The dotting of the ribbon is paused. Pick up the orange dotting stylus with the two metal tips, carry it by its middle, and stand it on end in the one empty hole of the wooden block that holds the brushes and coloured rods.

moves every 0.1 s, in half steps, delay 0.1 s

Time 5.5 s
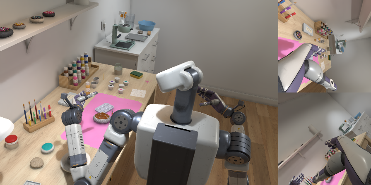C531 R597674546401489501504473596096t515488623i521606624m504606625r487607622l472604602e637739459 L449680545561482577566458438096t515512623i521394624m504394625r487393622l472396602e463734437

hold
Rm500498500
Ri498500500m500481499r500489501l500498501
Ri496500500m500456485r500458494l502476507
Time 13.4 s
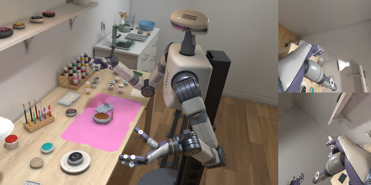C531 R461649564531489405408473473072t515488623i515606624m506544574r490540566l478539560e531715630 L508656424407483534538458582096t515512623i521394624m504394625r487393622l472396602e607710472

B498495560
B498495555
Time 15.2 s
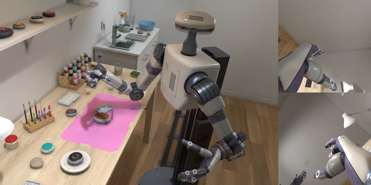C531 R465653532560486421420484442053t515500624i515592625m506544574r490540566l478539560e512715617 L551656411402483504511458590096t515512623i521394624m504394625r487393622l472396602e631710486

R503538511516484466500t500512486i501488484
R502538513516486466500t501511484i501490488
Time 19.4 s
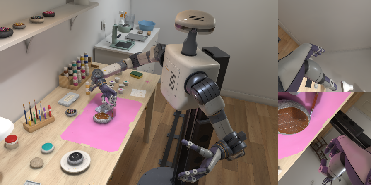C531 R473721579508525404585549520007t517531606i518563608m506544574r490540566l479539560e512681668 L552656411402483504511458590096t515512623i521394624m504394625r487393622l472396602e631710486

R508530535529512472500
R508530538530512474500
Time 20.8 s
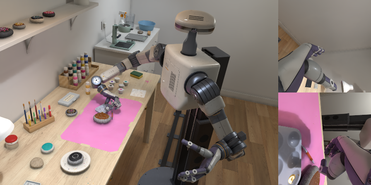C531 R478744600512570430599491508007t517531606i518563608m506544574r490540566l479539560e510679668 L551656411402483504511458590096t515512623i521394624m504394625r487393622l472396602e631710486

R500500500500500500500
hold
R497510500
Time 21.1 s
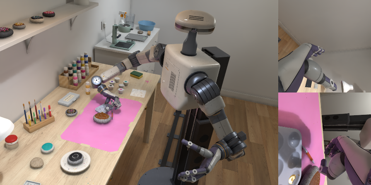C531 R478744600512570430599492508007t517531606i518563608m506544574r490540566l479539560e510679668 L552656411402483504511458590096t515512623i521394624m504394625r487393622l472396602e631710486

R497526500
R496540502
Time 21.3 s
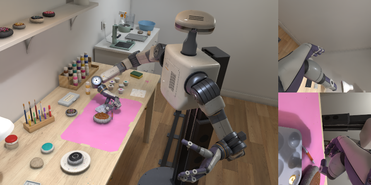C531 R478745600512570430599491508007t517531606i518563608m506544574r490540566l479539560e510680668 L551656411402483504511458590096t515512623i521394624m504394625r487393622l472396602e631710486

R497544500
R497540500
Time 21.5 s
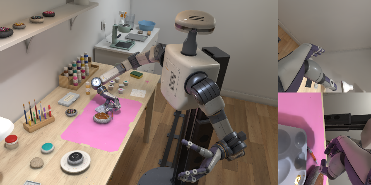C531 R478748600512570430599491508007t517531606i518563608m506544574r490540566l479539560e510682666 L552656411402482504511458590096t515512623i521394624m504394625r487393622l472396602e631710486

R500536500
R499528501
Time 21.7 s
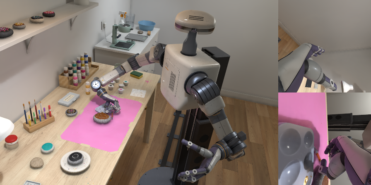C531 R477753600512570430599491508007t517531606i518563608m506544574r490540566l479539560e510684664 L551656411402483504511458590096t515512623i521394624m504394625r487393622l472396602e631710486

R500520500
R500512500
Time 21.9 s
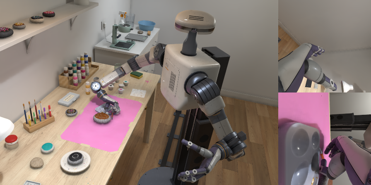C531 R477755601512570430599491508007t517531606i518563608m506544574r490540566l479539560e509685663 L551656411402483504511458590096t515512623i521394624m504394625r487393622l472396602e631710486

hold
R501508501501500499500t502499502
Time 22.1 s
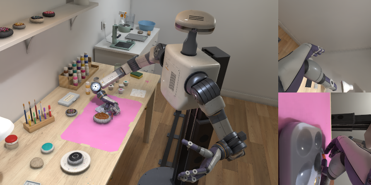C531 R477756601512570430599492508007t516531605i518563608m506544574r490540566l479539560e509686663 L552656411402482504511458590096t515512623i521394624m504394625r487393622l472396602e631710486

hold
Rt503499502
Rt503503502i501495500
R501502499t502504501
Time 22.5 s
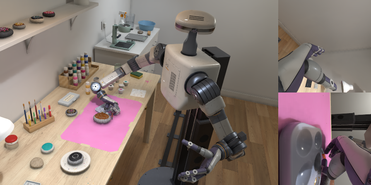C531 R477756601512570430599492508006t516532605i518563608m506544574r490540566l479539560e509686663 L552656411402482504511458590096t515512623i521394624m504394625r487393622l472396602e631710487

R501498499
Ri500495500
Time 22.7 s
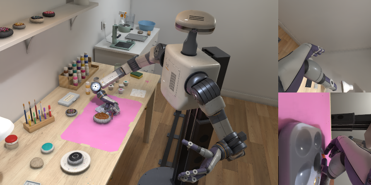C531 R477756601512571430599491508002t516534606i518559608m506544574r490540566l479539560e509686663 L552656411402482504511458590096t515512623i521394624m504394625r487393622l472396602e631710487

Ri500495500
Rt501502500i501495500
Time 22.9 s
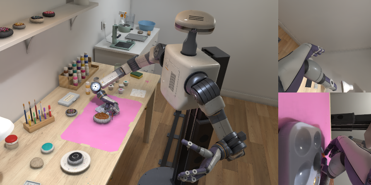C531 R477756600512571430599491508000t517536606i518557608m506544574r490540566l479539560e509686663 L551656411402483504511458590096t515512623i521394624m504394625r487393622l472396602e631710486

Rt501497501i501495500
Rt500500499i500499499m500500499
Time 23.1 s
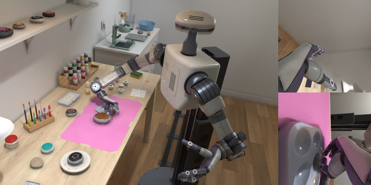C531 R477756600512570430599491508000t517536606i519555608m506544574r490540566l479539560e509686663 L552656411402482504511458590096t515512623i521394624m504394625r487393622l472396602e631710486

Rt500503498i500497498m500500497r500500497l500500498
Rt501504498i500498498
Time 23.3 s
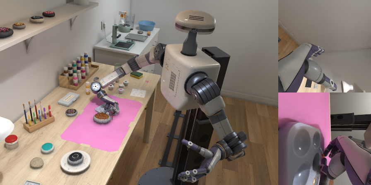C531 R477756601512571430599491508000t517535606i519554608m506544574r490540566l479539560e509686663 L552656411402482504511458590096t515512623i521394624m504394625r487393622l472396602e631710486

Rm500500497r500500497l501500497
Rt501504499i501497499m500500497r500500497
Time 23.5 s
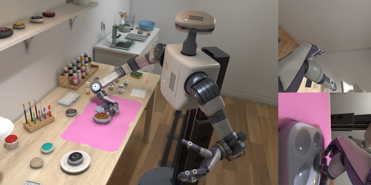C531 R477756600512570430599491508000t517535606i519554608m507544572r490540563l479539558e509686663 L551656411402483504511458590096t515512623i521394624m504394625r487393622l472396602e631710486

Rt501503499m500500497r500500497l501500498
R500500500i500498499m500500497r500501498l500501498
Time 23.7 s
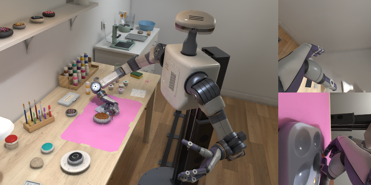C531 R477756600512571430599491508000t517535606i519554608m507544570r490540562l479539556e509686663 L552656411402482504511458590096t515512623i521394624m504394625r487393622l472396602e631710486

hold
hold
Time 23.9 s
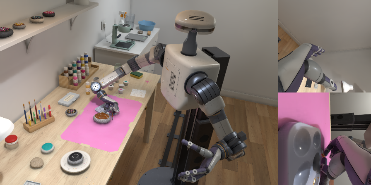C531 R477756601512571430599491508000t517535606i519554608m507544568r491541560l479540555e509686663 L552656411402482504511458590096t515512623i521394624m504394625r487393622l472396602e631710486

hold
R500498500
hold
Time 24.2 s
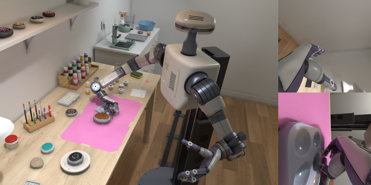C531 R477756601512571430599491508000t517535606i519554608m507544567r491541560l479540555e509686663 L552656411402482504511458590096t515512623i521394624m504394625r487393622l472396602e631710486

R500496500
R500496500
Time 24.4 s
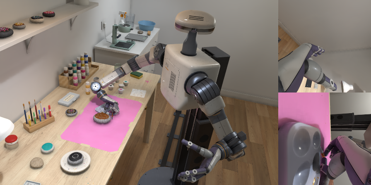C531 R477755601512571430599491508000t518535606i519554608m507544567r491541560l479540555e509685663 L551656411402482504511458590096t515512623i521394624m504394625r487393622l472396602e631710486

R500490500
R500482500
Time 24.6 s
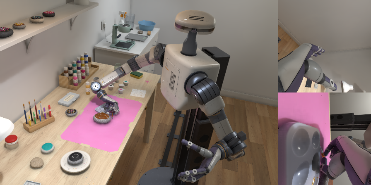C531 R477755601512571430599491508000t518535606i519554608m507544567r491541560l479540555e509685663 L551656411402483504511458590096t515512623i521394624m504394625r487393622l472396602e631710486

R500470500
R500464500
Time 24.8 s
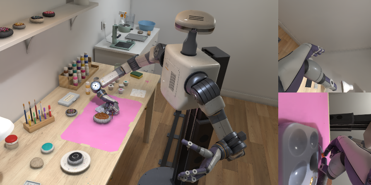C531 R477754601512571430599491508000t518535606i519554608m507544567r491541560l479540555e509684664 L551656411402483504511458590096t515512623i521394624m504394625r487393622l472396602e631710486

R500474500
hold
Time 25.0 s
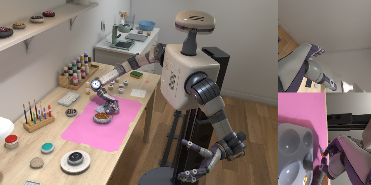C531 R477750601512571430599491508000t518535606i519554608m507544567r491541560l479540555e509683665 L551656411402483504511458590096t515512623i521394624m504394625r487393622l472396602e631710486

hold
R500500500
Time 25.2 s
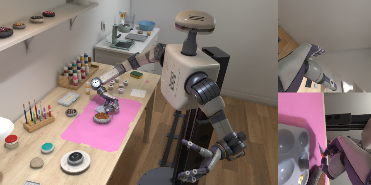C531 R477749601512571430599491508000t518535606i519554608m507544567r491541560l479540555e509682666 L551656411402482504511458590096t515512623i521394624m504394625r487393622l472396602e631710486

hold
R496490499
R489472498500502500500
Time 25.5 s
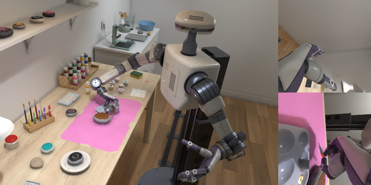C531 R477749601512570430599491508000t518535606i519554608m507544567r491541560l479540555e509682666 L551656411402483504511458590096t515512623i521394624m504394625r487393622l472396602e631710486

R480458498500508494500
R476454497502516486500
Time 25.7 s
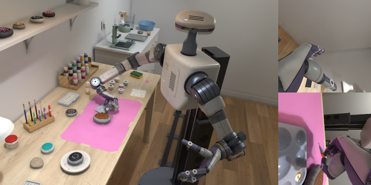C531 R476746600512570430599491507000t518535606i519554608m507544567r491541560l479540555e509681666 L551656411402483504511458590096t515512623i521394624m504394625r487393622l472396602e631710486

R472456495504524481500e496498499
R467456494505530477500
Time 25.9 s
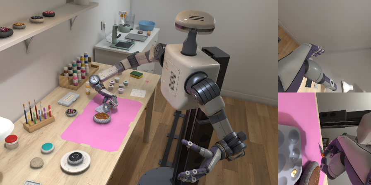C531 R474741600511571430599486501000t518535606i519554608m507544567r491541560l479540555e508680666 L552656411402482504511458590096t515512623i521394624m504394625r487393622l472396602e631710486

R464458494503534476500
R463462493503534473500
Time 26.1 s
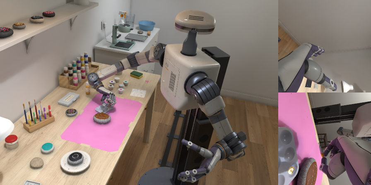C531 R470737599509571430597478491000t518535606i519554608m507544567r491541560l479540555e508680666 L551656411402483504511458590096t515512623i521394624m504394625r487393622l472396602e631710486

R464466494503534473500
R466468493502534474500
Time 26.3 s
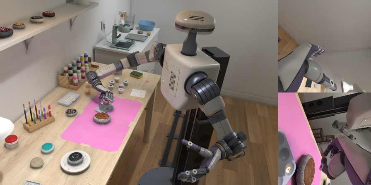C531 R467734599508571430593470480000t518535606i519554608m507544567r491541560l479540555e508680666 L552656411402482504511458590096t515512623i521394624m504394625r487393622l472396602e631710486

R464470494502534474500
R466474493502534474500
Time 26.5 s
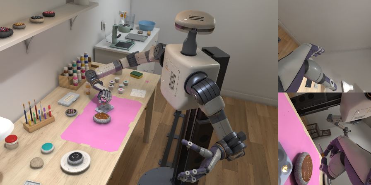C531 R463730598506571430587462469000t518535606i519554608m507544567r491541560l479540555e507679666 L551656411402483504511458590096t515512623i521394624m504394625r487393622l472396602e631710486

R466476493502534474500
R466476493501534476500
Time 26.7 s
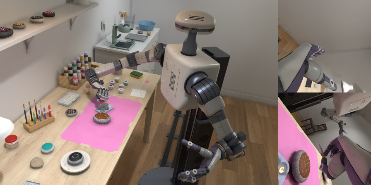C531 R460728597504571430580455459000t518535606i519554608m507544567r491541560l479540555e507679666 L552656411402482504511458590096t515512623i521394624m504394625r487393622l472396602e631710486

R466478495499534475500
R466480495499534475500
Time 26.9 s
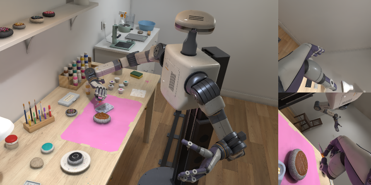C531 R456726597502571430571449451000t518535606i519554608m507544567r491541560l479540555e507679666 L551656411402483504511458590096t515512623i521394624m504394625r487393622l472396602e631710486

R466482495499534475500
R466482495501534476500
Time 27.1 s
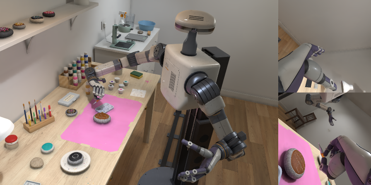C531 R453724596501571429560443444000t518535606i519554608m507544567r491541560l479540555e507679666 L551656411402483504511458590096t515512623i521394624m504394625r487393622l472396602e631710486

R466484495499534475500
R467484494499532475500
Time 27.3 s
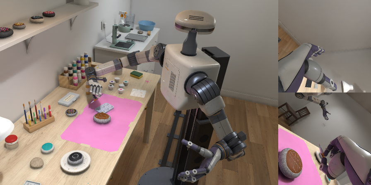C531 R450722596498571430548439437000t518535606i519554608m507544567r491541560l479540555e508678667 L551656411402483504511458590096t515512623i521394624m504394625r487393622l472396602e631710486

R467486494499532475500
R466486495499534475500
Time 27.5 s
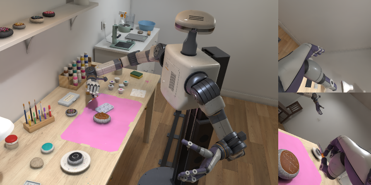C531 R447721595497571429536435433000t518535606i519554608m507544567r491541560l479540555e508678667 L552656411402482504511458590096t515512623i521394624m504394625r487393622l472396602e631710486

R466486495498534476500
R467486494496534475500
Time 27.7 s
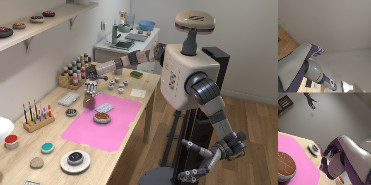C531 R443719595495571430522432430000t518535606i519554608m507544567r491541560l479540555e509677668 L551656411402483504511458590096t515512623i521394624m504394625r487393622l472396602e631710486

R467488494496534475500
R466490495496534475500
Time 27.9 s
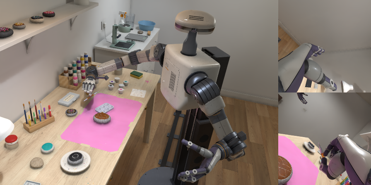C531 R440718594494571429508430429000t518535606i519554608m507544567r491541560l479540555e510677669 L552656411402483504511458590096t515512623i521394624m504394625r487393622l472396602e631710486

R466490495498534476500t500502499m500500501
R467492497496534475500
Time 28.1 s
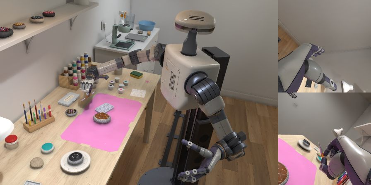C531 R436717594492570430495429430000t518535606i519554608m507544567r491541560l479540555e511676670 L551656411402483504511458590096t515512623i521394624m504394625r487393622l472396602e631710486

R469492495496534475500
R466494495495534476500
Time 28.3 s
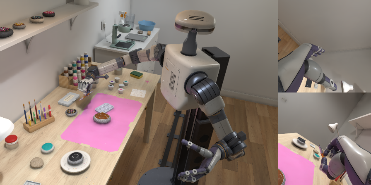C531 R433716594490570430481429432000t517535606i519554608m507544568r491541560l479540555e511675671 L551656411402483504511458590096t515512623i521394624m504394625r487393622l472396602e631710486

R466494495495532476500
R466494495494534475500
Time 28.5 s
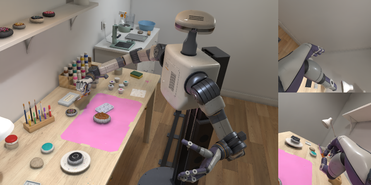C531 R430716593488570430468430436000t517535606i519554608m507544568r491541560l479540555e512675671 L552656411402482504511458590096t515512623i521394624m504394625r487393622l472396602e631710486

R467494494495534473500
R467496494495534476500
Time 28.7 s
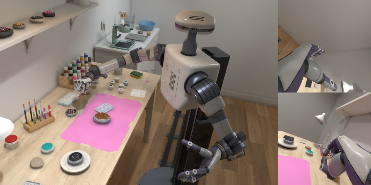C531 R427715593486570430455433442000t517535606i519554608m507544568r491541560l479540555e512674672 L551656411402483504511458590096t515512623i521394624m504394625r487393622l472396602e631710486

R466496495495532476500
R463498496494534475500
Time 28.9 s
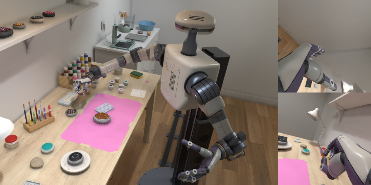C531 R423715592485570430443436448000t517535606i519554608m507544568r491541560l479540555e512673672 L552656411402482504511458590096t515512623i521394624m504394625r487393622l472396602e631710486

R463498496494534475500
R464500494494534475500
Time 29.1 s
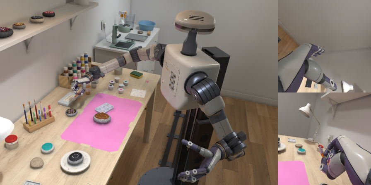C531 R420714592483570430432440457000t517535606i519554608m507544568r491541560l479540555e512672672 L551656411402483504511458590096t515512623i521394624m504394625r487393622l472396602e631710486

R466500495492532476500
R465500497492532476500
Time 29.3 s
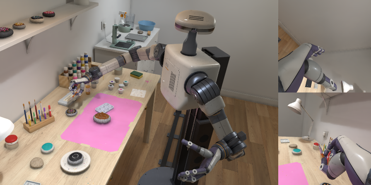C531 R416714591481570431423446466000t517535606i519554608m507544568r491541560l479540555e510671672 L551656411402483504511458590096t515512623i521394624m504394625r487393622l472396602e631710486

R463502496491534475500
R460502496491534475500
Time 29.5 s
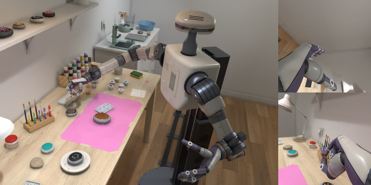C531 R413715591480569431416451476000t517535606i519554608m507544568r491541560l479540555e509670672 L552656411402482504511458590096t515512623i521394624m504394625r487393622l472396602e631710486

R462506494491532475500
R462506497492532476500
